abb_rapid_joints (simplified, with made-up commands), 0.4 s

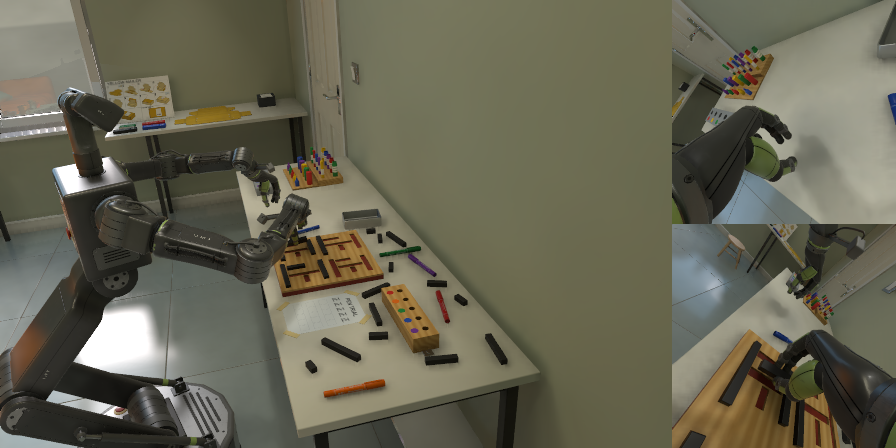R joints 65 36 -68 86 91 -50 -37, 553 -60 61, 15 17 -97, 28 94 20, 10, tips 14 32 124, 23 57 125, 6 57 126, -10 43 56, -22 42 51. L joints 73 37 -72 87 41 -87 75, 609 235 83, -1 0 -100, -87 -48 1, 28, tips 15 -25 124, 24 -68 126, 6 -68 125, -10 -40 66, -21 -39 60. Torso joints 325. Base. Camera -96 -1502 832, 44 79 -42, 85 -52 -7
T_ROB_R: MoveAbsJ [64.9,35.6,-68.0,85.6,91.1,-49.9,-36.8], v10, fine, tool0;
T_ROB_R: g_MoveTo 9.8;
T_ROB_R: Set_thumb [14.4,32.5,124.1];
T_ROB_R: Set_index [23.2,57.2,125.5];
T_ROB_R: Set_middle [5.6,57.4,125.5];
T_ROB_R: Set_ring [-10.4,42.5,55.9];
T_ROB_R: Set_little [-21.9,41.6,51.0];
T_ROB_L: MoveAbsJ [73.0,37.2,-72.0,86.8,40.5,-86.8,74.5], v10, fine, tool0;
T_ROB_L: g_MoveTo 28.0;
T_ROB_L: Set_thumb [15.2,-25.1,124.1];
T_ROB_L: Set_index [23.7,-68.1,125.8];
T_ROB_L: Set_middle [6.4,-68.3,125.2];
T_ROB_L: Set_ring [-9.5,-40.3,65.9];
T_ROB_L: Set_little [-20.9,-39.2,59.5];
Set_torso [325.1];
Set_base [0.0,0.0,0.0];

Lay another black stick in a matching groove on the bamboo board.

T_ROB_R: MoveAbsJ [61.9,36.1,-67.3,85.0,92.1,-47.8,-39.8], v50, fine, tool0;
T_ROB_R: g_MoveTo 0.0;
T_ROB_R: Set_thumb [15.9,49.6,118.2];
T_ROB_R: Set_index [21.9,48.2,122.6];
T_ROB_R: Set_middle [5.7,49.8,122.3];
T_ROB_R: Set_ring [-10.7,42.8,55.5];
T_ROB_R: Set_little [-21.5,41.6,51.0];
T_ROB_L: g_MoveTo 28.4;
T_ROB_L: Set_thumb [15.4,-25.2,123.8];
T_ROB_L: Set_index [23.7,-68.0,125.8];
T_ROB_L: Set_middle [6.4,-68.6,125.2];
T_ROB_L: Set_ring [-9.6,-40.4,65.4];
T_ROB_L: Set_little [-21.5,-39.1,59.0];
Set_base [0.1,-0.2,0.0];
